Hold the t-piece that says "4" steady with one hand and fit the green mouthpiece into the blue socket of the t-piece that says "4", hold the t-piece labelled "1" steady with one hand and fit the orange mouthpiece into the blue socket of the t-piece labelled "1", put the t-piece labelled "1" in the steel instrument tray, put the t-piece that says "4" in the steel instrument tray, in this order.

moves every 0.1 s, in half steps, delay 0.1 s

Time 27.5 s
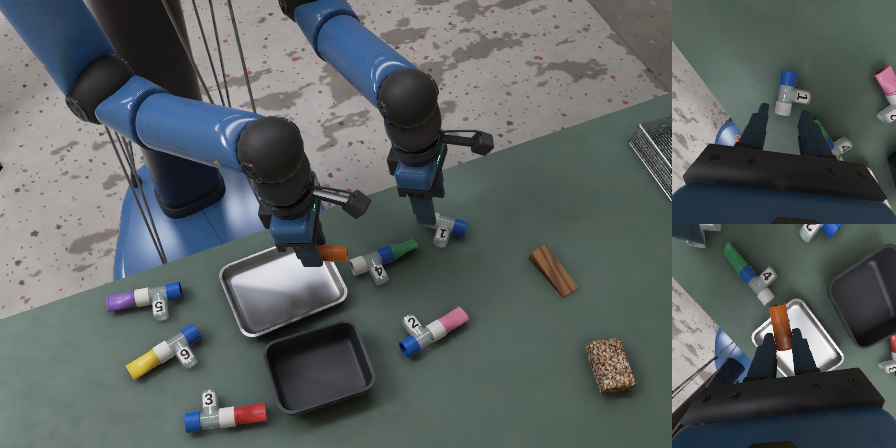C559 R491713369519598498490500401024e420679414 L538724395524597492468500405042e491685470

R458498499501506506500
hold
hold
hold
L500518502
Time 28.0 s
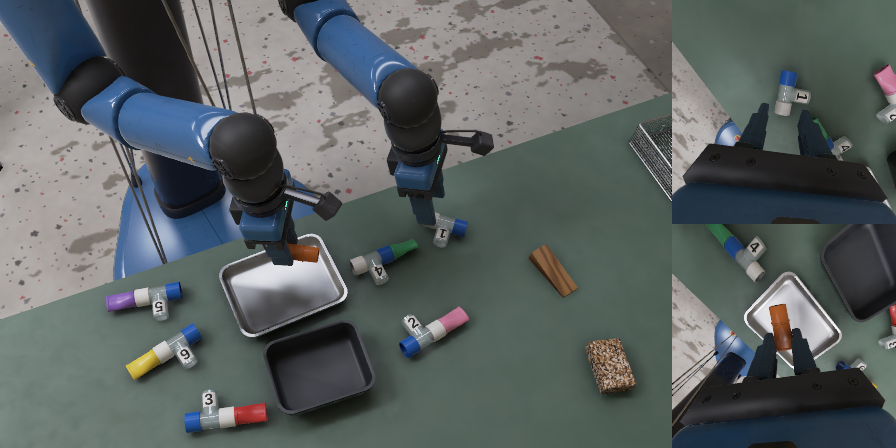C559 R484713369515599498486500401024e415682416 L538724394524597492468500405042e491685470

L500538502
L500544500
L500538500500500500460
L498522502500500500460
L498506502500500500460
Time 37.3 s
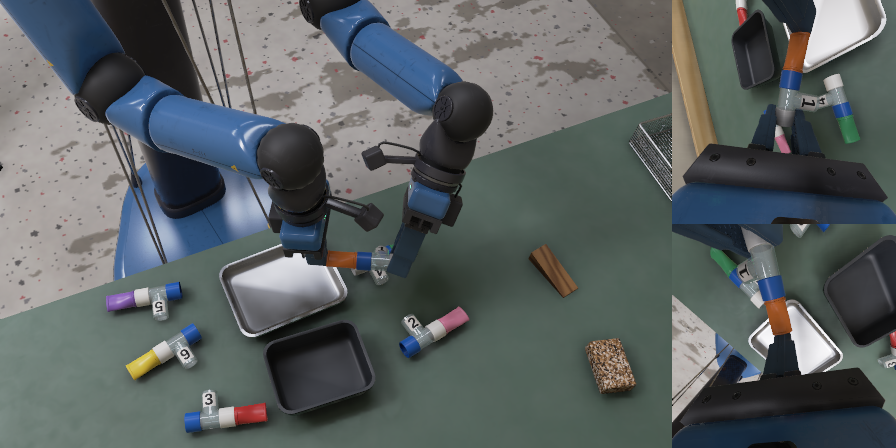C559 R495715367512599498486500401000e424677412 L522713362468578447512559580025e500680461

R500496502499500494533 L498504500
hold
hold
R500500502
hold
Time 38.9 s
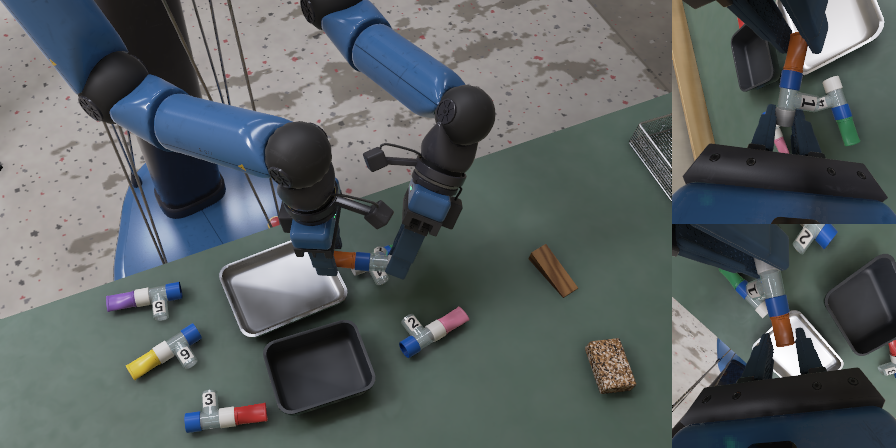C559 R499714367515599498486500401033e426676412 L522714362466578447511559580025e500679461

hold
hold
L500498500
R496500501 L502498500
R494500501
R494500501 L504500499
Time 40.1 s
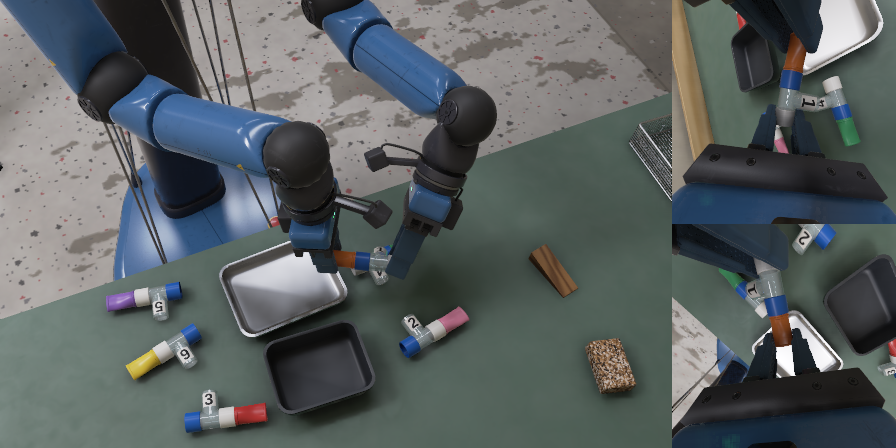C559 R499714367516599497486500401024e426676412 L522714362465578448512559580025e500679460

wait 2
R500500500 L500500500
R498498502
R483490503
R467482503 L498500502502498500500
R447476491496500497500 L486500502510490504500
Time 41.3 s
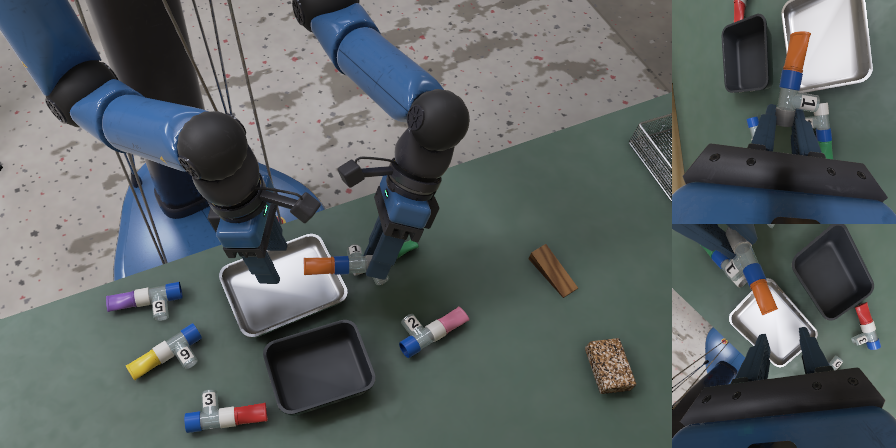C559 R478706359523597489485493401042e411683415 L512715363470586460486538591025e496679458

R446486461487500490500 L428512509547446510500
R464490474491500494500 L438518510541452507500
R482496487 L463526506524470504500
L488530502508488501500
L498522502
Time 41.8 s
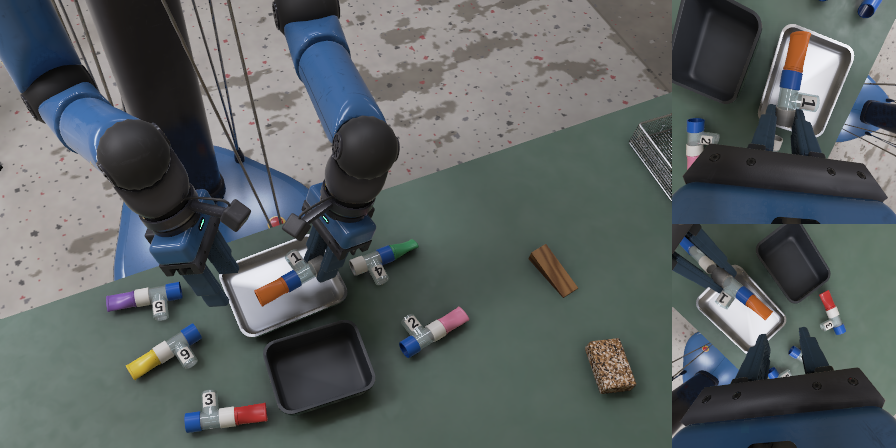C559 R465703350531593480485484403042e403685418 L495720365476596483445501583025e490677452

L500508500500500500500
hold
hold
hold
R500498500
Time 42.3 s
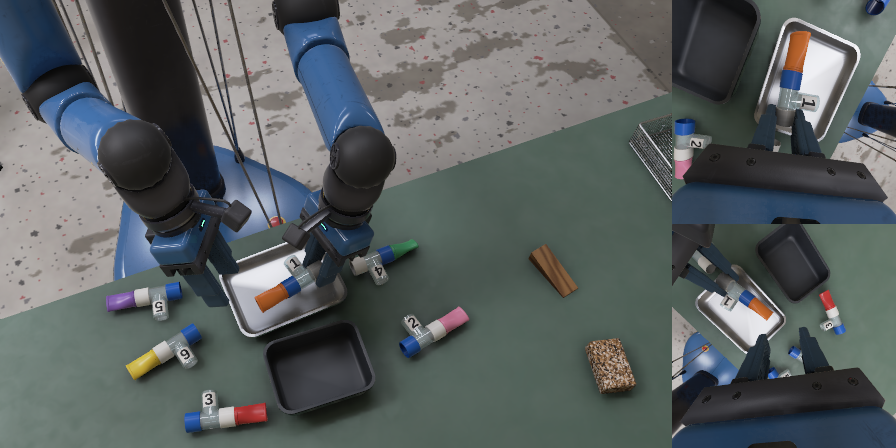C559 R465703350531593480485484403042e403685418 L495723365476596483444500583025e490677452

hold
hold
R500498500
hold
hold
hold
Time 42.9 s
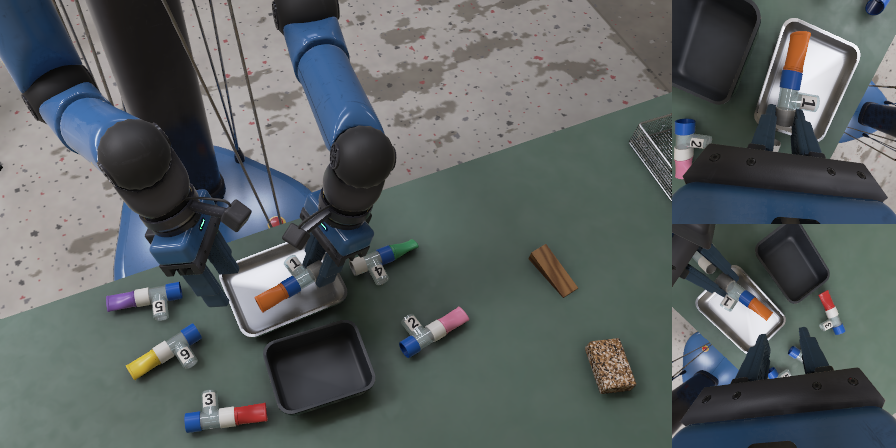C559 R465703350531593480485484403042e403685418 L495722365476596483444500583025e490677452

L500518502500500502500
L502538502499500504500
L502542502
L500536500498500502510
L500522500498500500508
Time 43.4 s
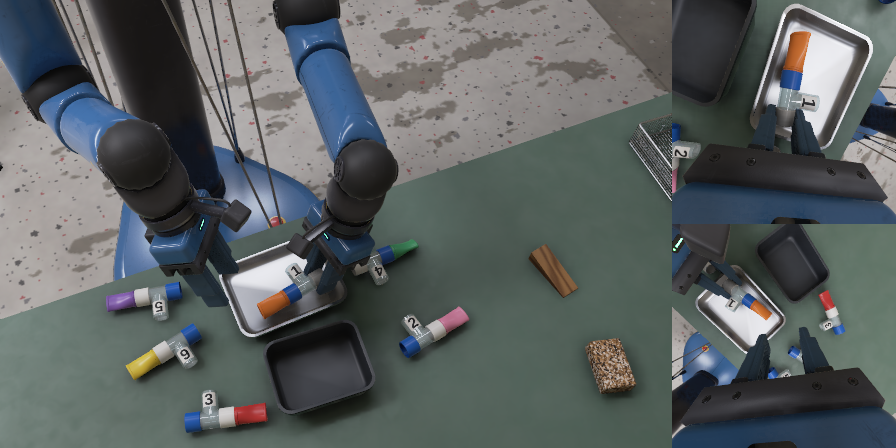C559 R465703350531593480485484403042e403685418 L495730366474595483444499583025e490678453

L500506502500498500500
hold
L500498500500500500500
hold
hold
L500500500
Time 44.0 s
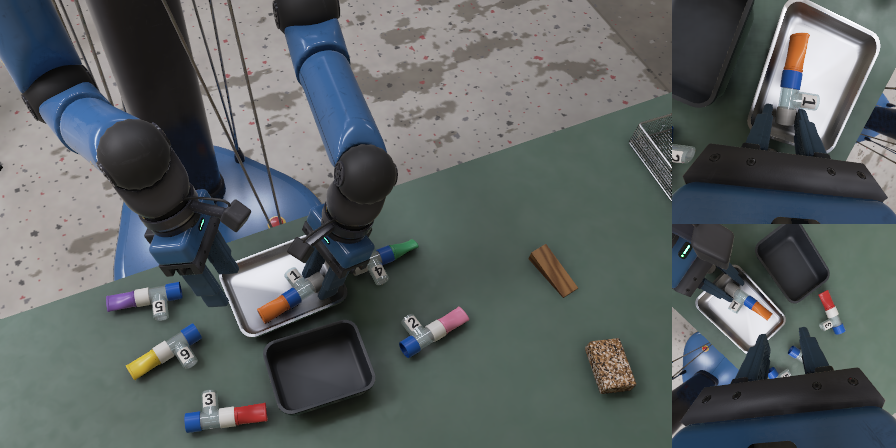C559 R465703350531593480485484403042e403685418 L495732366474595483444499583033e490678453

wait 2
L500480500
L502456502500502498500
L511436508503506492500
L524430514507512485510
L550462530517524468500
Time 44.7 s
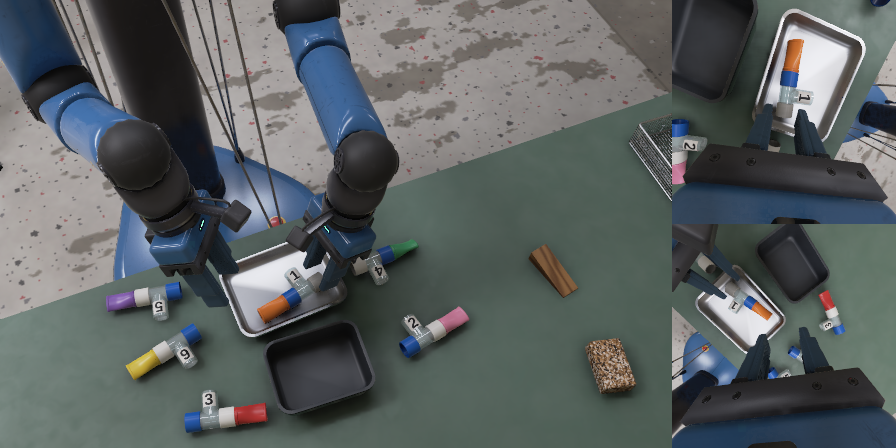C559 R465703350531593480485484403042e403685418 L496723367476596484445500584033e490678453

L570502544525532457500
L552526531517524468500
L522534512508512487500
L505526505
hold
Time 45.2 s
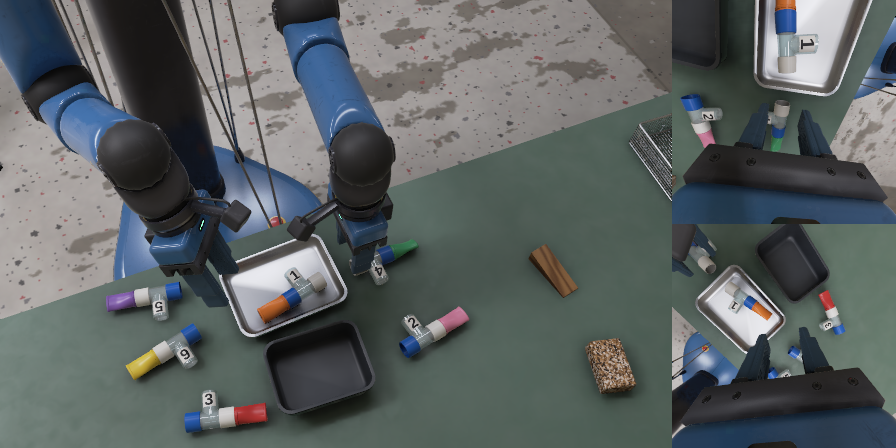C559 R465703350531593480485484403042e403685418 L508723373499600500463500593043e490676450

L500502502
hold
L500500500
hold
R496500499 L502502500
R482500489 L510516502500498500500
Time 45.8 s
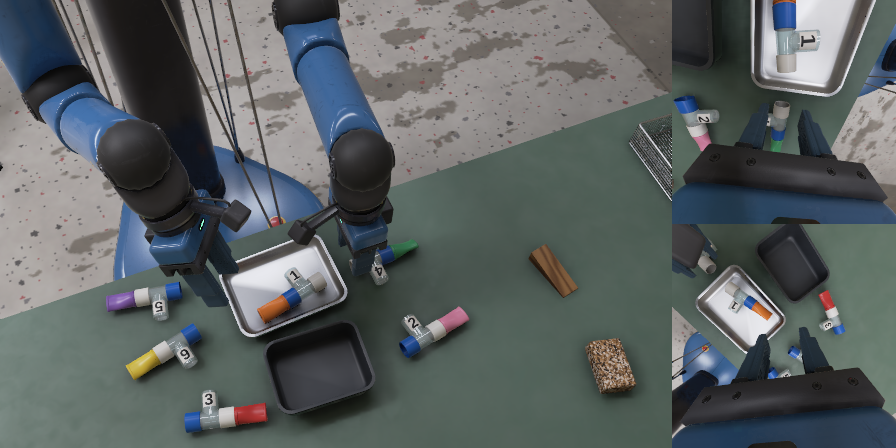C559 R465703350531593480485484403042e403685418 L508725374500600500463500593043e490677450

R461498476 L517532505500496500500
R437498461 L514542504500496500500
R419500450 L504540503500498498460
R412502443 L501536504502500498460
R418502442 L501534506504500503500
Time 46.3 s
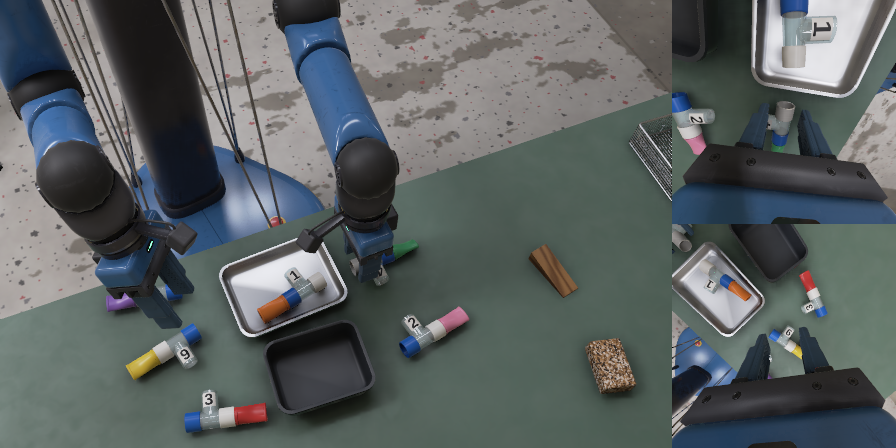C559 R448702341531593479485484403042e399685416 L511730374501600498461502592043e490677451

R437504449 L503532507
R459502467
R476498486 L502502502
L499498504
R500498502 L499480504
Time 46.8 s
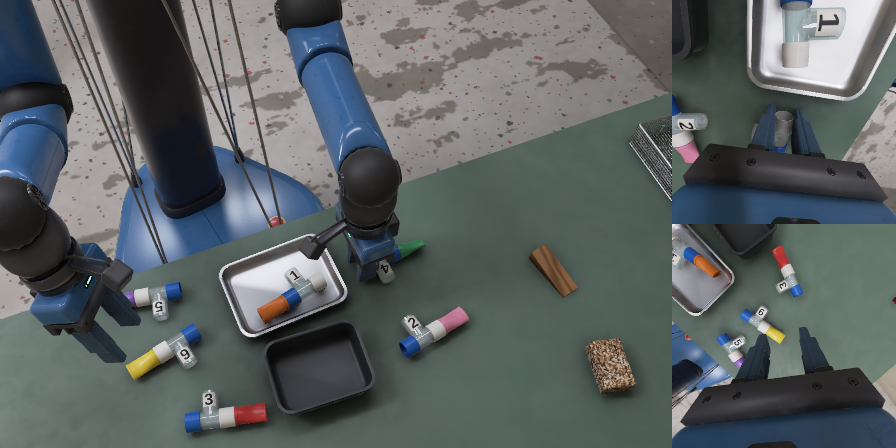C559 R435703331531593480485484403042e396685411 L511734374500600500461500592025e491677451

L496456499
L481436495500498500500
L459428489500494500500
L428450482500490500500
L400476478500488500500
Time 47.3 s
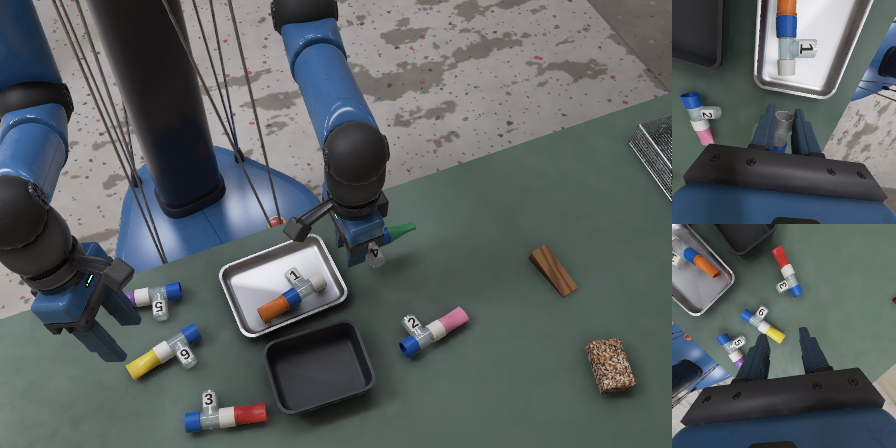C559 R435703331531593480485484403042e396685411 L505720373500600499458501591025e489676450

L388490476500486500500
L388496476500486500500
L394502477500488500500
R500500500 L406508479500488502500
L439522486500492502500
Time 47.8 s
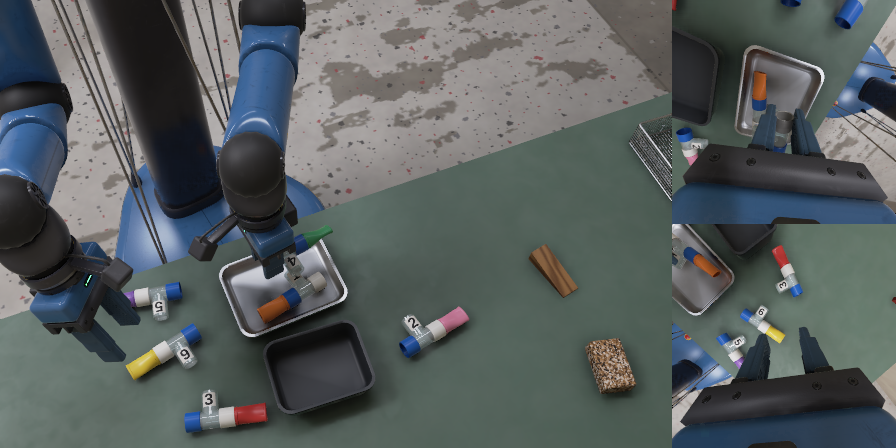C559 R435703331531593480485484403042e396684411 L474718366501600500447500585025e478674445

L474532496
L492522499
L498508500
L500502500500498500500
hold
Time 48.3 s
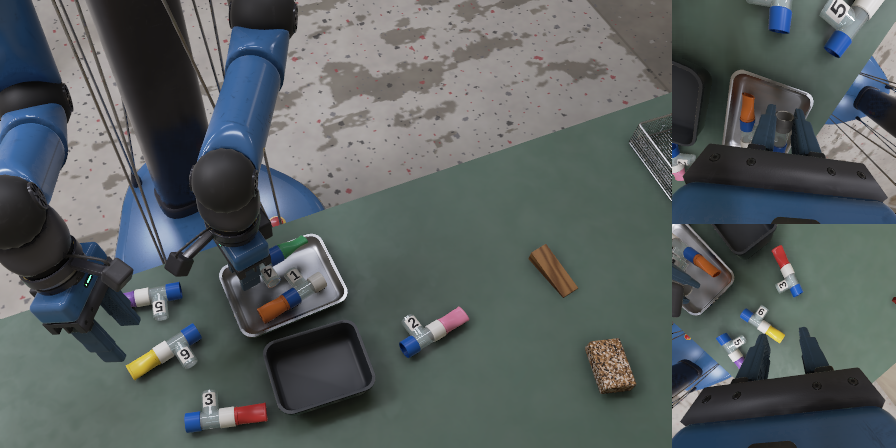C559 R435703331531593480485484403042e396684411 L468723365500600500445500583025e475673444

hold
hold
hold
L502518500
L500536500
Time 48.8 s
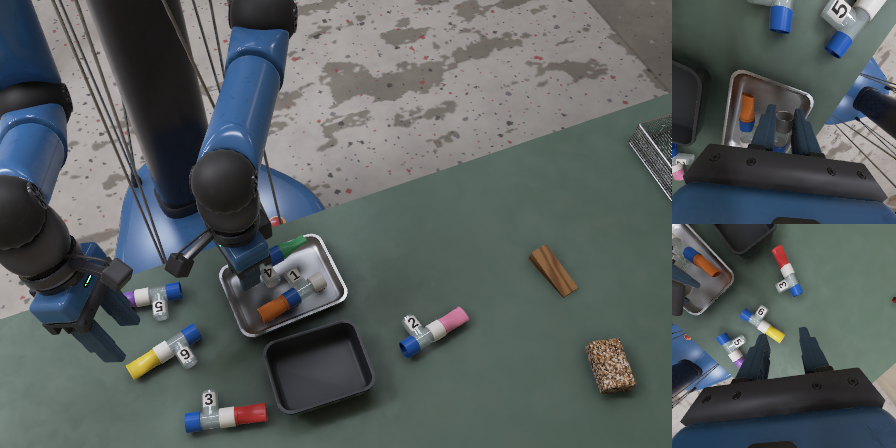C559 R435703331531593480485484403042e396684411 L468724365500600500444500583025e475673444

L500540502
L500536502500500500510
L500522500500498500508
hold
hold
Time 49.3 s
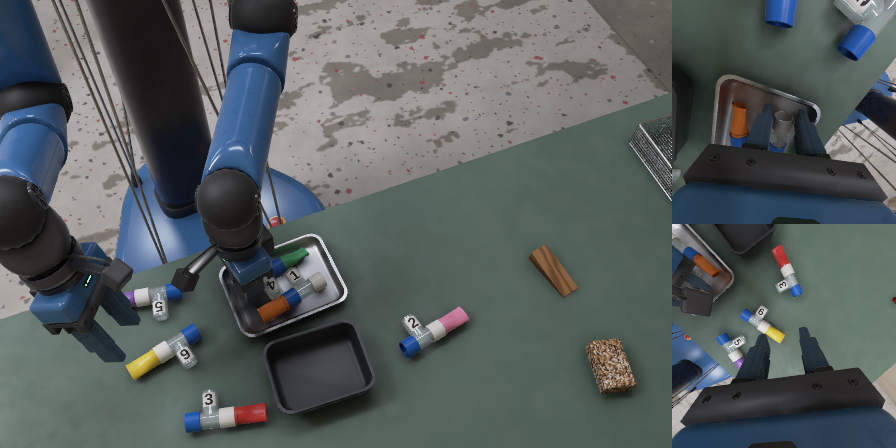C559 R435703331531593480485484403042e396685411 L468733365500600500443500582035e475673444

hold
hold
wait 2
L500476502
L500448502
L500424500
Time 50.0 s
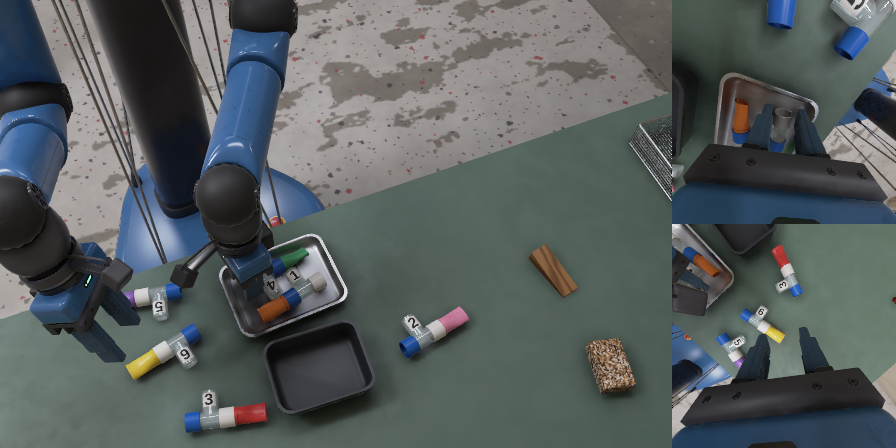C559 R435703331531593480485484403042e396685411 L468729365500600500443500582033e475674445

L500410500
L500418500
L500440500
L500470500
L500490500
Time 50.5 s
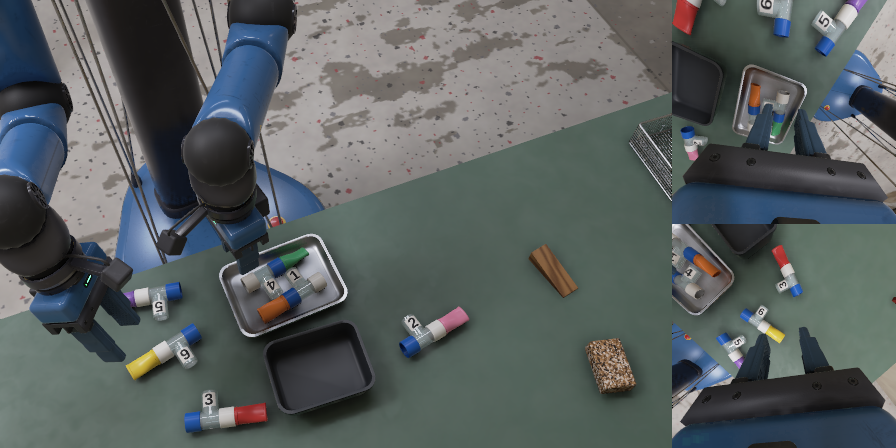C559 R435703331531593480485484403042e396684411 L468709365500600500443500582033e475672442

hold
hold
L500500500
hold
hold
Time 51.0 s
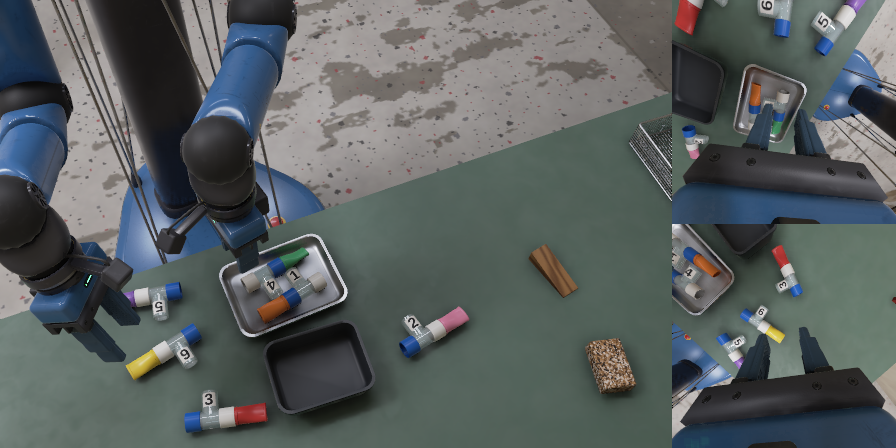C559 R435703331531593480485484403042e396684411 L468709365500600500443500582033e475672442

hold
hold
hold
hold
hold
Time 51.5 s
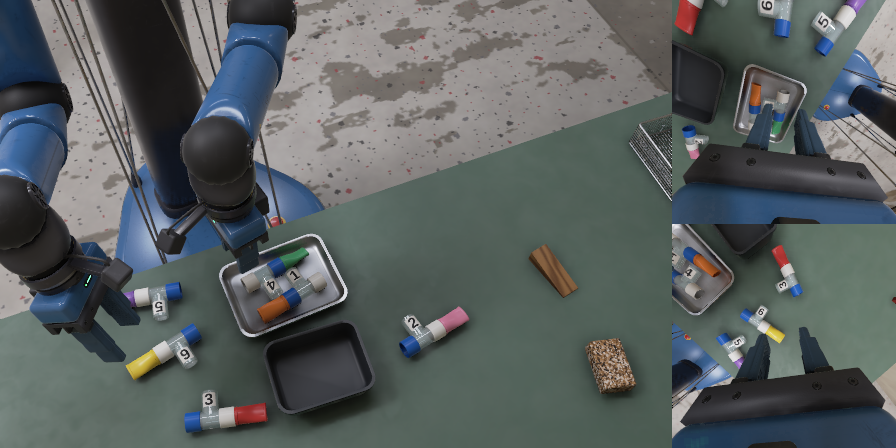C559 R435703331531593480485484403042e396684411 L468709365500600500443500582033e475671442

done
